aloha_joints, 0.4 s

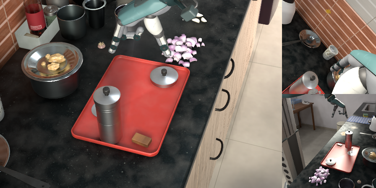R joints -7 43 142 -41 0, 436 62 283, 0 0 -100, 99 12 0, 70, tips 15 -12 123, 15 104 124, 6 44 74. Torso joints 980. Camera 208 792 894, 21 -69 -69, -96 -27 -3
[-0.123, 0.743, 2.472, -0.716, -0.003, 0.73, 0.015, -0.012, 0.123, 0.015, 0.104, 0.124, 0.006, 0.044, 0.074, 0.980]

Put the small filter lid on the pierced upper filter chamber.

done
